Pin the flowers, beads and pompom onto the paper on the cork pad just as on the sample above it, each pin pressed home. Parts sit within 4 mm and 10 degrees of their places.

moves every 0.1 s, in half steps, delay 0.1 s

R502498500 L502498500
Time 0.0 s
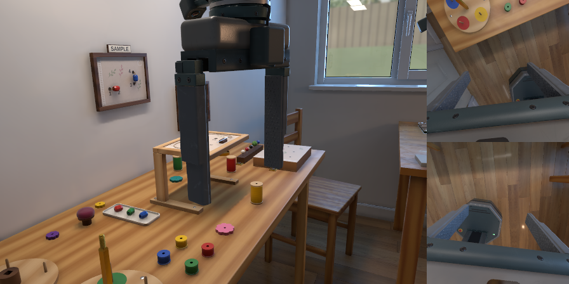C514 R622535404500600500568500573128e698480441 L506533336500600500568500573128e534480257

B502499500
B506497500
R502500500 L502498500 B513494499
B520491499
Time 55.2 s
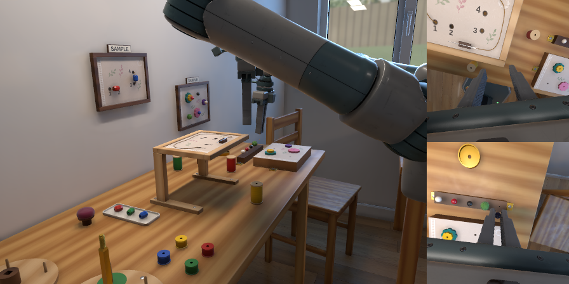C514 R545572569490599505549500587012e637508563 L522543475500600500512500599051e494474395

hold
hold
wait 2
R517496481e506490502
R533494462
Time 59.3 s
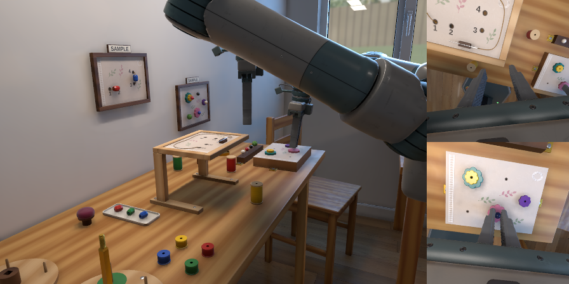C514 R573580537490599506549499587012e656507567 L523543475500600500512500599051e494474395

hold
R502512496
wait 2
R502506496
R504500498498500498513
hold
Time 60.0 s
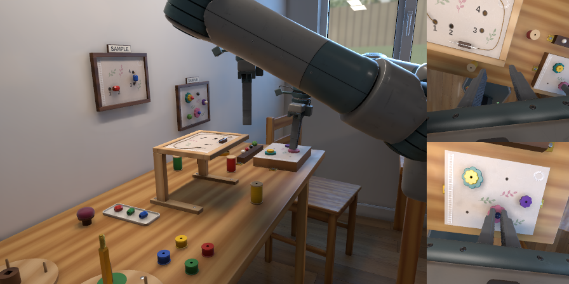C514 R573581536490599506549499587012e656508568 L522543475500600500512500599051e494474395

hold
hold
hold
hold
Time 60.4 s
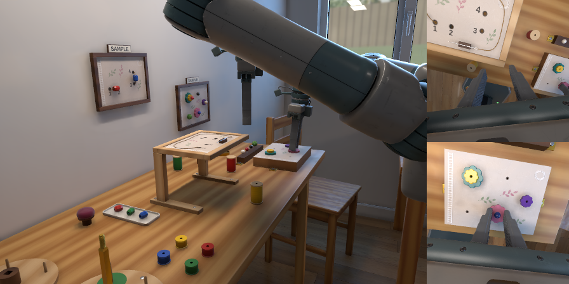C514 R573581536491599505549500587025e656508568 L522543475500600500512500599051e494474395

hold
R500476500
R492458503
R467452514e477474492
R436460529e451480487
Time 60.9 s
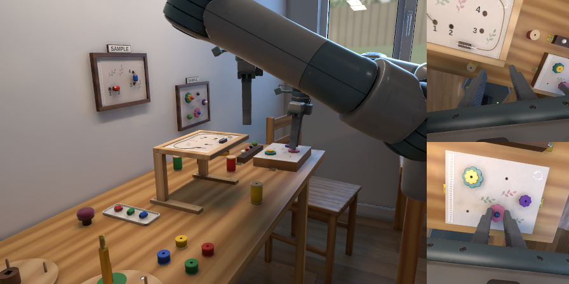C514 R573579537491599505549500587025e656507567 L522543475500600500512500599051e494474395

R407478543e427492483
R389490550e414502480
R382500555e402510475
R382504557e400512471
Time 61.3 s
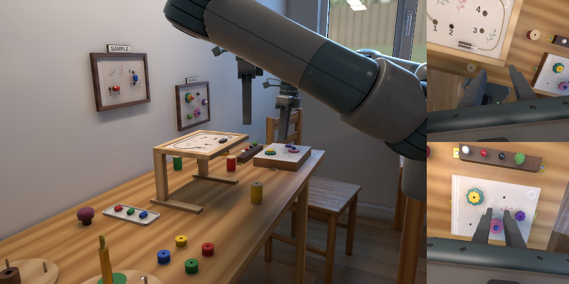C514 R563574541491600505549500587025e647505565 L522543475500600500512500599051e494474395

R384506555
R393508550
R415514540
R438516531
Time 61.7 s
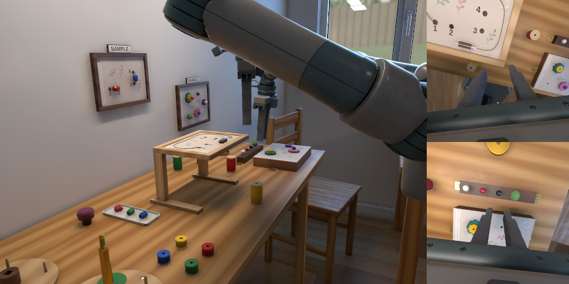C514 R544575550492600504549500587025e632506560 L522543475500600500512500599051e494474395

R465516517
hold
R496502502
hold
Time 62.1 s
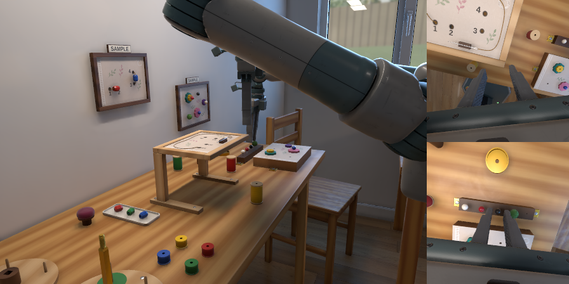C514 R534578554492600505549500587025e625509558 L522543475500600500512500599051e494474395

hold
R500512502500500502500
R500524502
R502534502
